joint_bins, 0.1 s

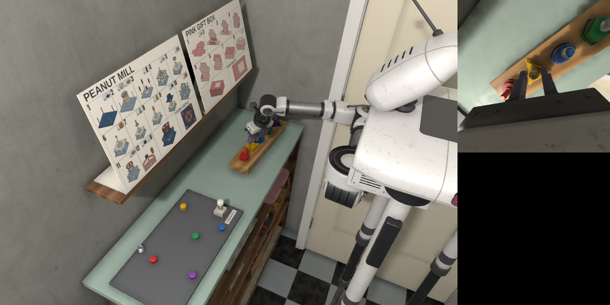R joints 95 94 -88 114 -99 78 -132, 659 -307 95, 28 -14 -95, -46 -89 0, 29. Torso joints 614. Base. Camera 233 817 1015, 34 -69 -64, -90 -44 1

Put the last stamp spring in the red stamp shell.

128 131 131 128 132 130 127 67 128 128 128 128
